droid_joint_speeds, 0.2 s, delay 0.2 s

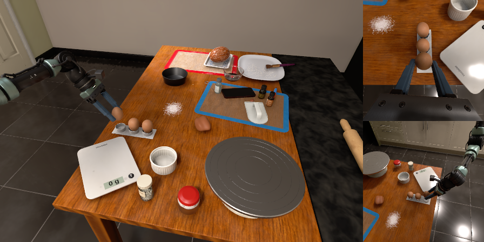R joints -56 31 33 64 -48 -78 -100, 542 194 81, 42 -35 -83, -74 -66 -10, 41. Torso joints 677. Camera 399 -504 606, 41 65 -64, 85 -53 0

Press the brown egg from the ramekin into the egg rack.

[-0.04, 0.07, 0.21, -0.33, -0.19, 0.30, 0.09, 0.55, 0.001]
